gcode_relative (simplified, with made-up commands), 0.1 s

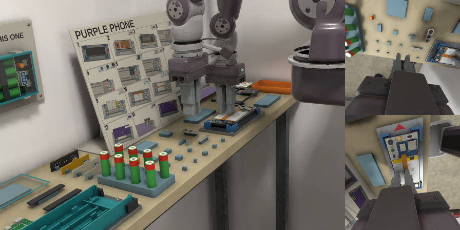R 378 -40 41, -1 0 -100, -100 0 1, 15. L 360 164 102, 0 0 -100, 0 -100 0, 12. Base. Camera -137 954 394, 54 -78 -31, -83 -55 -7

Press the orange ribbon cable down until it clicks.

T1 G91 G1 X0.1 Y-0.2 Z-2.3
